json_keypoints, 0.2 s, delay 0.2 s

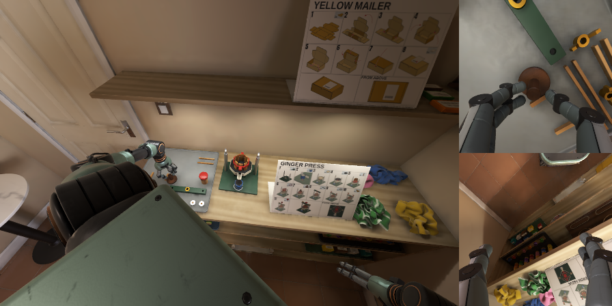R 421 -269 1036, 25 0 -97, 0 100 0, 126, tips 0 -75 146, 12 74 147, -12 74 147. L 268 675 924, 0 0 -100, -100 9 0, 28, tips 0 23 145, 12 -22 146, -12 -22 146. Base. Head 41 48. Camera 111 54 1705, 50 44 -74, 66 -75 0
{"right": {"points": [390.2, -268.7, 1151.9, 420.4, -341.7, 1035.8, 420.6, -195.6, 1035.8], "thumb": [0.0, -74.9, 145.6], "index": [11.5, 73.6, 146.7], "middle": [-11.5, 73.6, 146.7]}, "left": {"points": [267.2, 675.5, 1044.0, 243.6, 677.4, 923.9, 291.5, 673.2, 924.1], "thumb": [0.0, 23.2, 145.3], "index": [11.5, -22.0, 146.5], "middle": [-11.5, -22.1, 146.2]}, "base": [0.0, 0.0, 0.000], "head": [0.723, 0.836]}

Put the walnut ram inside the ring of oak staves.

{"right": {"points": [389.8, -268.9, 1152.0, 420.2, -341.9, 1035.9, 420.3, -195.8, 1035.9]}, "left": {"points": [266.9, 675.3, 1042.1, 249.4, 676.9, 922.0, 285.3, 673.7, 922.1], "thumb": [0.0, 16.5, 145.3], "index": [11.5, -14.5, 146.5], "middle": [-11.5, -16.1, 146.2]}, "head": [0.721, 0.837]}
